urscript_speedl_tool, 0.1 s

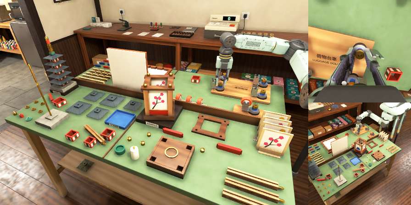R 371 567 1031, 0 100 0, -97 0 25, 30. Base. Camera 642, -3 56 83, 100 5 0

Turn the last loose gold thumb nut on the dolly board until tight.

speedl(in_tool([0.000, 0.000, 0.000, 0.01, 0.00, -2.23]), a=5)
rq_move(192)
set_base([0.000, 0.000, 0.00])
